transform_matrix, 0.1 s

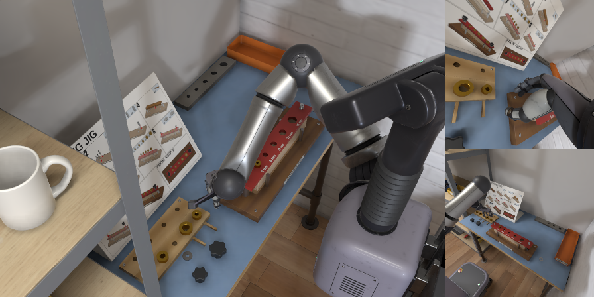R 430 -104 106, 0 0 -100, 67 -74 0, 34, tips 12 16 105, 20 62 106, 6 63 105, -8 34 55. Base. Camera 65 543 1113, 31 -59 -74, -88 -47 0
matrix: 0.743 0.669 -0.004 0.430 0.669 -0.743 -0.004 -0.104 -0.006 0.000 -1.000 0.106; gripper: 0.034; thumb: 0.012 0.016 0.105; index: 0.020 0.062 0.106; middle: 0.006 0.063 0.105; ring: -0.008 0.034 0.055
base: 0.000 0.000 0.000

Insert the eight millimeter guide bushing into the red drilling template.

matrix: 0.485 0.874 -0.003 0.448 0.874 -0.485 -0.005 -0.037 -0.006 0.000 -1.000 0.091
